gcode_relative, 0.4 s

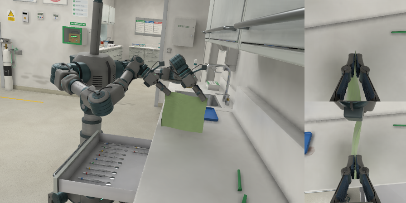R 478 96 321, 72 37 -58, 46 -89 -1, 2. L 647 160 321, 66 20 -72, 29 -96 0, 2. Base. Camera 1146 -945 609, -57 78 -27, 79 61 9

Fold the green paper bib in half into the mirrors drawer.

T1 G91 G1 X-0.8 Y0.1 Z0.5 A0.0 B0.0 C0.0 S2.7
T2 G91 G1 X-0.3 Y-0.1 Z0.0 A-0.1 B0.0 C-0.1 S4.6
M100 (base) -0.2 -0.2 0.0
